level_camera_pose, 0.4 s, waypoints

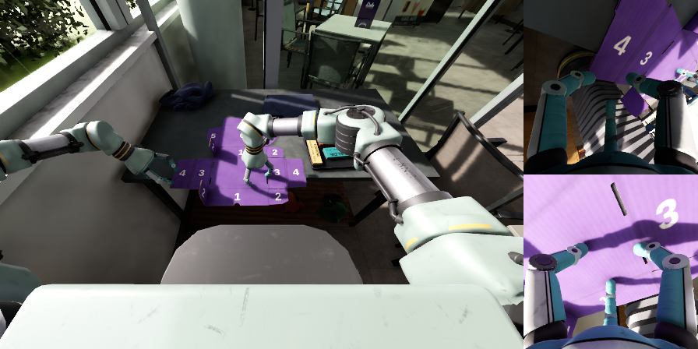R -24 584 416, 1 100 -1, 50 -1 -86, 75, tips 0 -45 147, 40 22 147, -40 23 146. L -351 548 379, 51 86 0, 43 -25 87, 52, tips 0 34 147, 30 -17 147, -29 -17 147. Base. Camera 1402, 0 81 58, 100 0 0
R494646354501600499550499414075t500500500i500500500m500500500 L412637345551586500543475587052t500500500i500500500m500500500 B500500500

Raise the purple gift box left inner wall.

R494649354500600500551500414072t500501500i497495501m499500501 L414648346555583499542473586052t500499500i500499500
